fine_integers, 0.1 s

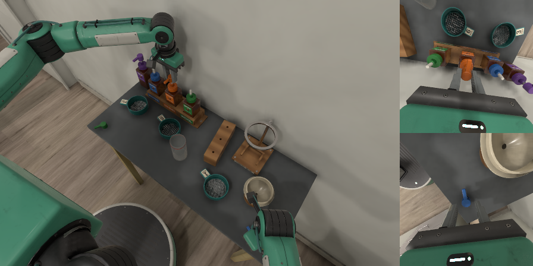R 335 -502 829, 0 0 -100, 87 -49 0, 42. L 670 13 964, 1 0 -100, 13 99 0, 24. Base. Camera 175 -392 1617, 44 25 -86, 49 -87 0
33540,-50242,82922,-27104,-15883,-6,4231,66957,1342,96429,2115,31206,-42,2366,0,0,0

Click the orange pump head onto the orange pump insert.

33683,-50244,82875,-27091,-15877,26,4231,66970,1368,94215,2147,31329,17,1131,-1,-7,-4
